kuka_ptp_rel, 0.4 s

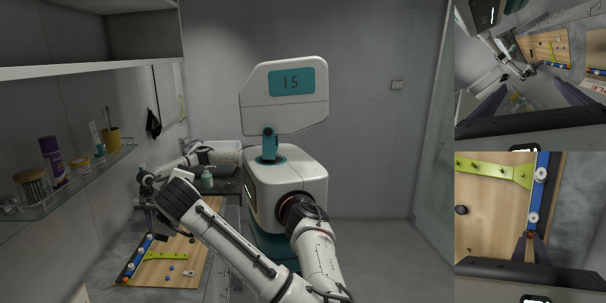R joints 79 48 -84 81 -97 86 -42, 532 -309 35, 1 0 -100, 97 -25 1, 18. L joints 106 77 -70 111 145 -71 26, 378 172 423, 16 -86 -48, 39 50 -77, 128. Torso joints 380. Base. Camera 296 804 765, -11 -94 -33, -99 13 -7

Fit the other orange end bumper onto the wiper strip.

R: PTP_REL {A1 1.09, A2 0.56, A3 0.49, A4 1.24, A5 0.39, A6 1.42, A7 0.67}
R: GRIP(32.8)
L: PTP_REL {A1 0.04, A2 0.51, A3 0.15, A4 0.45, A5 0.20, A6 0.08, A7 -0.11}
